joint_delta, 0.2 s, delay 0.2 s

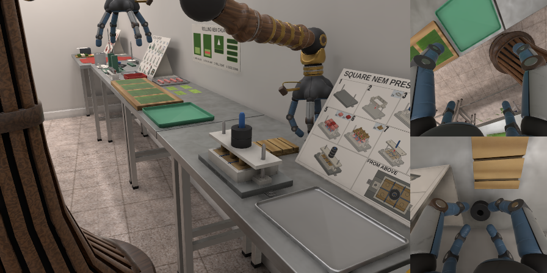R joints 37 33 -43 52 13 -80 -26, 698 -458 56, -4 -15 -99, 91 41 -10, 66, tips 0 -43 179, 43 0 178, 0 43 179, -43 0 178. L joints 80 53 -111 136 50 -104 148, 424 251 326, 0 0 -100, 0 -100 0, 195, tips 0 110 179, 110 0 179, 0 -110 179, -110 0 179. Torso joints 592. Base. Camera -236 -1057 424, 59 73 -34, 77 -63 -2

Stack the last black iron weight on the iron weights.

R475511505432504553503494t500505500i496500500m500494499r505500500 B500500500
